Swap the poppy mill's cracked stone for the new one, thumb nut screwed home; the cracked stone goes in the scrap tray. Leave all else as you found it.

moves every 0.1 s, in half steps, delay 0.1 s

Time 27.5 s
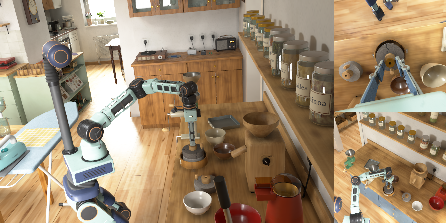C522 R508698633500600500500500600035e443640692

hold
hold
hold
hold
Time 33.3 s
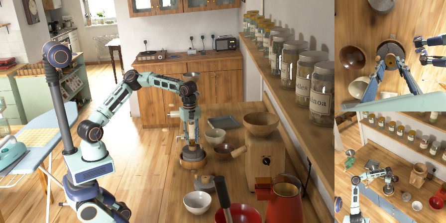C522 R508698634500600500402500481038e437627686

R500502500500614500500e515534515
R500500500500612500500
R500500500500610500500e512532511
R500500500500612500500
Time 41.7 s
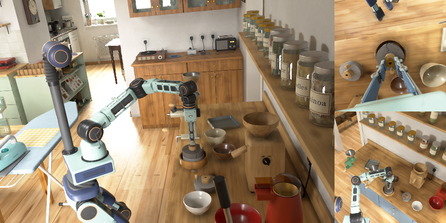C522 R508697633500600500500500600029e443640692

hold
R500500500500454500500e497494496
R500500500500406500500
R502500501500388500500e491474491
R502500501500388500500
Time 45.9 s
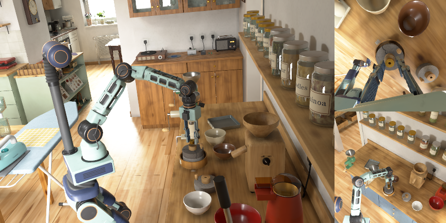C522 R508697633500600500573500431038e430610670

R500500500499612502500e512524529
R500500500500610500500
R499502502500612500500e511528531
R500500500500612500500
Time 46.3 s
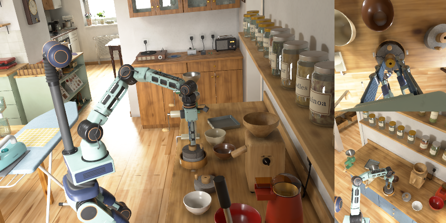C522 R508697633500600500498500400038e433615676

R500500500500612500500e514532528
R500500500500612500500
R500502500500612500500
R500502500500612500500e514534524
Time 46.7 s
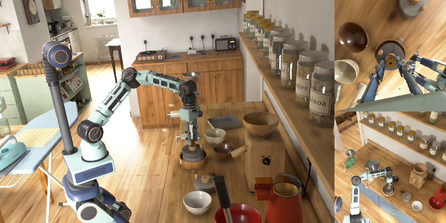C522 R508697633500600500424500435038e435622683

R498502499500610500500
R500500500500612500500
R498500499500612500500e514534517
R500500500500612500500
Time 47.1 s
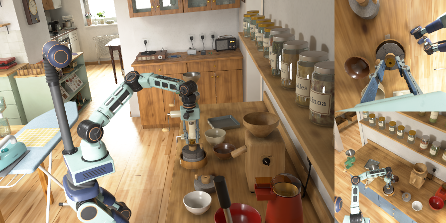C522 R508697633500600500401500513038e438628687

R500502500500612500500e515534515
R500500500500612500500
R500502500500612500500e513530509
R500502500500612500500
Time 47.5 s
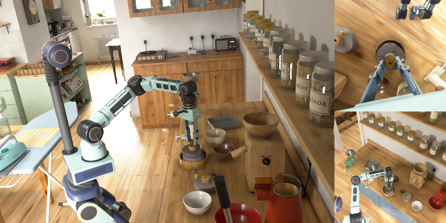C522 R508697633500600500443500582038e441635690

R500500500500604500500e511528506
R500500500500564500500
R500500500500522500500
R500500500
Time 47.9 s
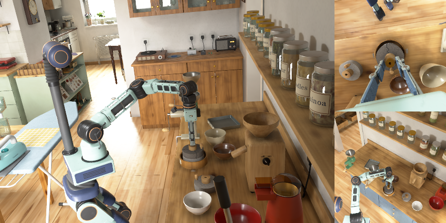C522 R508698633500600500500500600038e443641692

R500500500500500500462
R500500500
hold
hold
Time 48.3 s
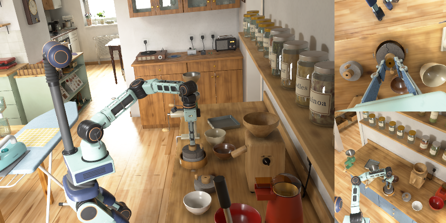C522 R508698633500600500500500600029e443641692

hold
hold
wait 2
R500500500500452500500
R500500500500406500500e495478493
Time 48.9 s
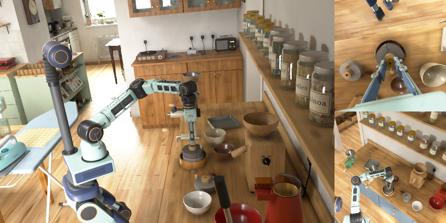C522 R508698633500600500500500600029e443641692

R500500500502388501500
R500500500500390500500e490472490
R500500500500388500500
R500500500502388501500e489470487
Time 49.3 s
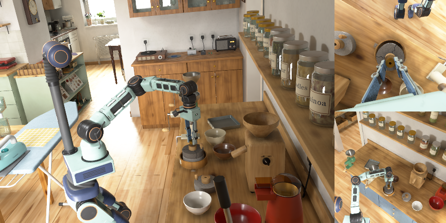C522 R508698633500600500431500573029e441635690

R500500500502390501500
R500500500500390500500e488468484
R500498500502386501500
R500498500502386501500e489468478
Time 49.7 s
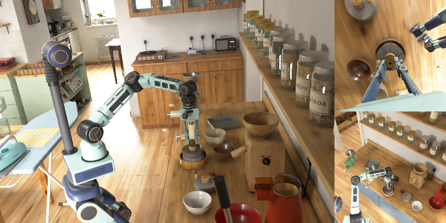C522 R508698633500600500400500499028e438628687

R501498498502386501500
R501498498500388500500e487470477
R501498498500388500500
R501498498500388500500e486472475
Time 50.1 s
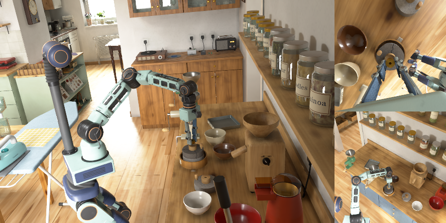C522 R508698633500600500435500424028e435621682

R501498498500388500500
R501498498500388500500e487472473
R501498498500388500500
R501498498500390500500e490476472
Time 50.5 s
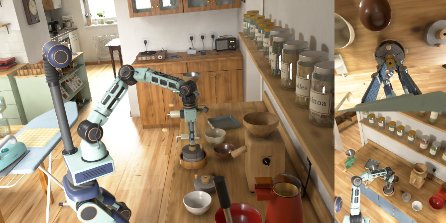C522 R508698633500600500513500401028e432615677

R501498498502390501500
R501496498500390500500
R501494498501388498500e488480471
R498492499503388499500
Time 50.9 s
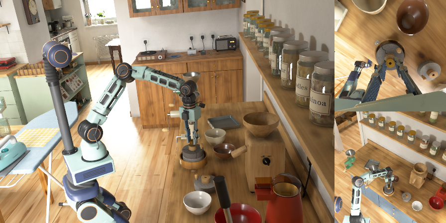C522 R508697633500600499582500443028e430610670

R500492500500388500500
R500490500500396500500
R499494502500432500500e496492486
hold
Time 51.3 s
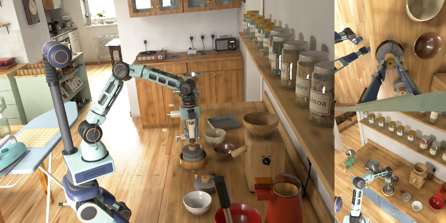C522 R508696633500600500598500521028e428606663

R499500502
hold
hold
hold
R500486500
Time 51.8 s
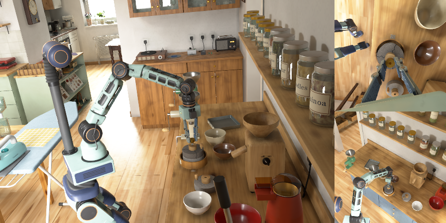C522 R508695633500600500595500531028e428606663

R502472496
R506466480
R514472457
R525492432
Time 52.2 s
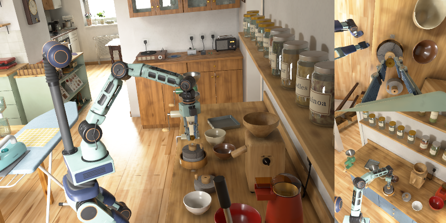C522 R508691632500600500595500531028e427605662

R534514416500502500500
R541544420
R541568433500502500500e559552470
R539584448e557556478
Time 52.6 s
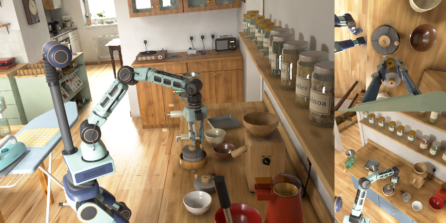C522 R515693615499600500595500530028e437612654

R539590457499502497500
R532590465499502497500
R523582474
R514568487
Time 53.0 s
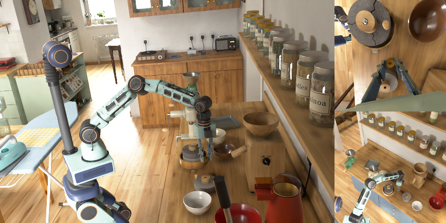C522 R523712605499600500596501529028e449624648

R506552497
R500534500
R498522499
R500510500500502500500
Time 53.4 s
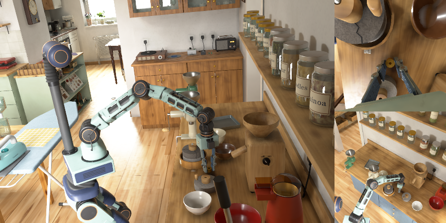C522 R525724604500600500596500528028e452629646

hold
hold
R500502500500500500513
hold
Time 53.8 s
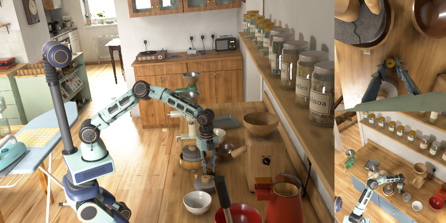C522 R525725603500600500596500528028e453629646

hold
R499500502
hold
hold
hold
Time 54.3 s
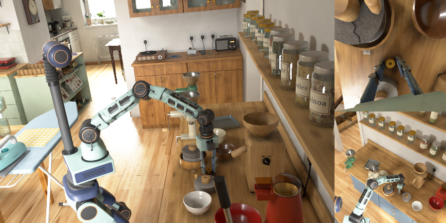C522 R525725604500600500596500528042e453629646

R500486500
R500472500e495494504
R498458499e493488505
R496452500501502498503e486480504
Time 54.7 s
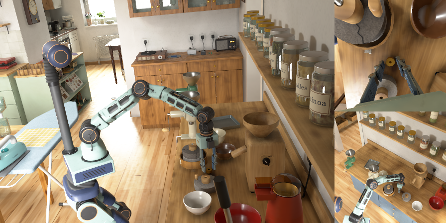C522 R525721604500600500596500528042e452629647

R491450500499514493500
R487448500500528487503
R482438504503540481500
R475432500505548478500
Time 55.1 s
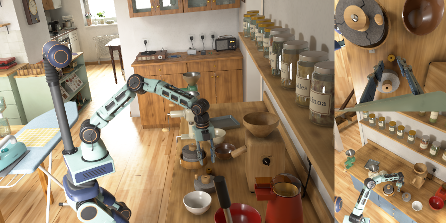C522 R523710604507600500599493514046e447621649

R476438503507544479500
R480450503508540481504
R480456507512548482500e444456520
R474454515518558475503e430452521
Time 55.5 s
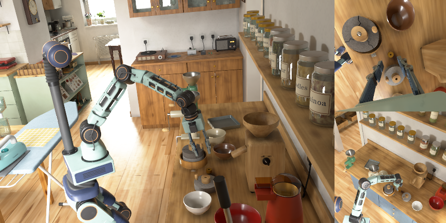C522 R518698604523597500595477480050e434608653

R469458529524568472500e412446521
R463468539530574470503e399446514
R461482552535576469500e388448505
R459492560538576471500
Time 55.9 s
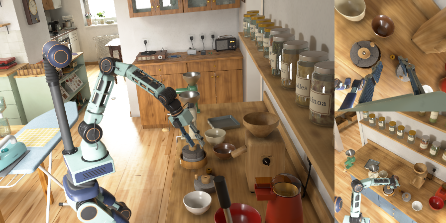C522 R511690611545589501565468431056e415597657

R460502562537568474500
R462510561533558477504
R468514551527544483500
R478512536520532488500e457492449
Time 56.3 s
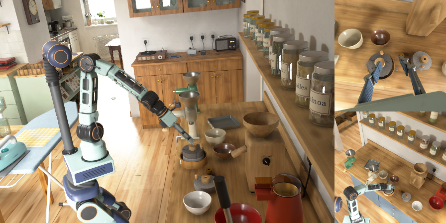C522 R502691624561579497519482403061e391588651

R488512527514522491500e473496449
R489508524512514495500e482498458
R492504519509512496500e487500477
R496500512506508497500
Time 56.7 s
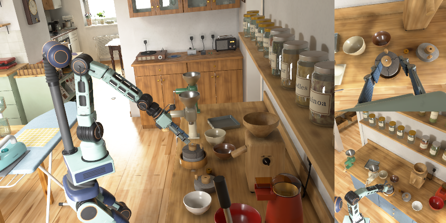C522 R499693630565576495503491400061e384587641

hold
hold
R498500499e498500487
Re498500483
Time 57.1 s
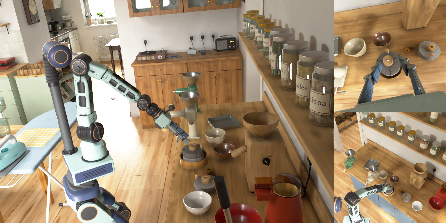C522 R499693631566575495501493400061e383587640

hold
Re499500490
hold
Re499500486
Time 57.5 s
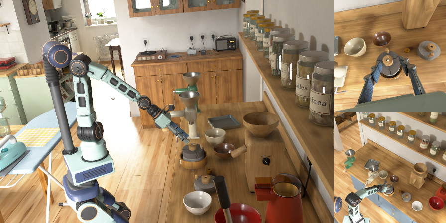C522 R499693631566575496501493400061e383587637

Re500502484
Re500502484
Re498502483
Re499502481
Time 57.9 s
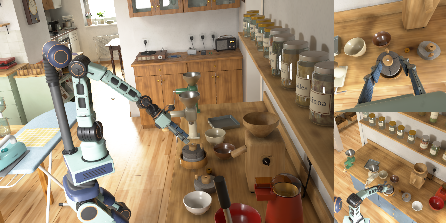C522 R499693631566575496501493400061e383588634

Re498502478
Re499504472
Re497504467
Re499506461
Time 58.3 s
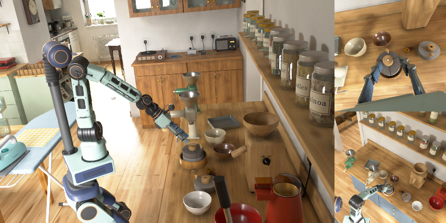C522 R499693631566575496501493400061e382588629

Re500510450
R501498498e500516436
Re501522426
R499500502501504498500e501520444
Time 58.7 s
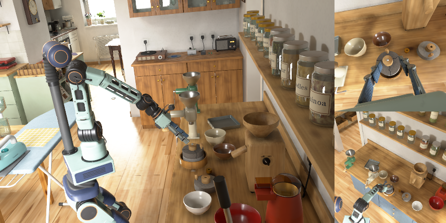C522 R499693631566575496501493400061e382591618

R494504511506510494500e499502497
R491508518508512493500e498486538
R491506516508512493500e499488531
R494504511507510495500e500498509
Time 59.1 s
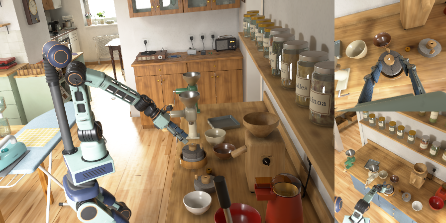C522 R497694633568573494494497400061e382591615

hold
hold
hold
R507508499
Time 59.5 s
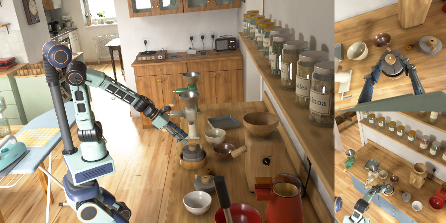C522 R497695634569572493491500400061e382591617

R513518500
R522528501
R530534500500500500496
R530536498
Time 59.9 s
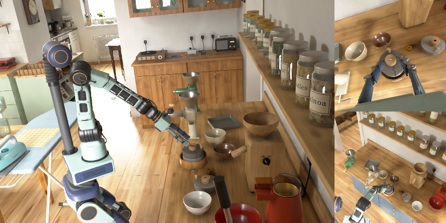C522 R500699634569572493491500400061e387592617

R528532499500500500493
R521522500
R516516500
R508508498
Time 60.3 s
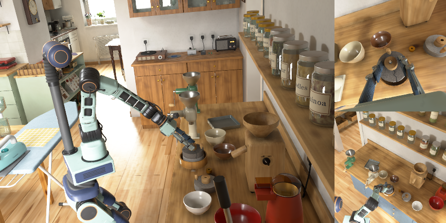C522 R506705634569572494491500400054e398598606

R503504499
hold
R499500502500500500460
R500500500500500500460
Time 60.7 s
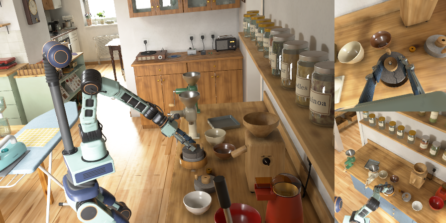C522 R507706634569572494491500400053e400600604

R500500500500500500460
R499500502500500500460e498496508
R499500502500500500490
R499500502500500500490
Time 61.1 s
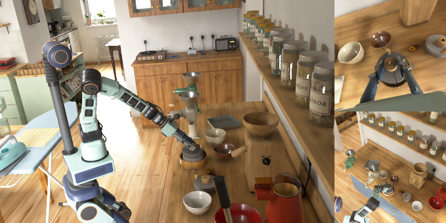C522 R507706634569572493491500400041e400599605

R500500500500500500490
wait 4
R499486502
R499468502
R499442502
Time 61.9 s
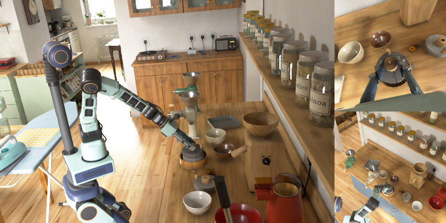C522 R506706634569572493491500400041e399599606

R499426502
R499414502
R499416502
R500418504
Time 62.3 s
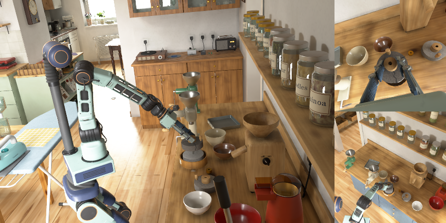C522 R506692634569572493491500400041e389591619

R500418504
R496408512501500494500
R492396519500500491500e466514457
R491392525499500488500e472512464
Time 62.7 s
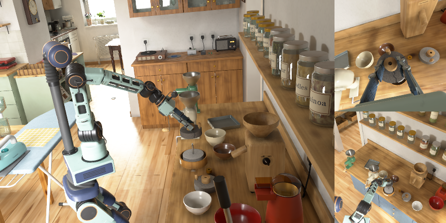C522 R506675636569572493491500400041e381593611

R493392526499500488500e478512472
R493388526499500488500e483510482
R494390528501500489500e489504492
R501392539499500488500e499496506
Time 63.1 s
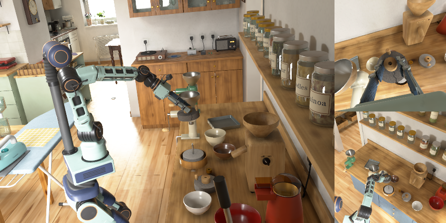C522 R504653641574567493490499400041e376595606

R509400550499502488500e510490524
R522410564499502488500e519484544
R531422573499500488500e526478562
R539438580499500490500e527476580
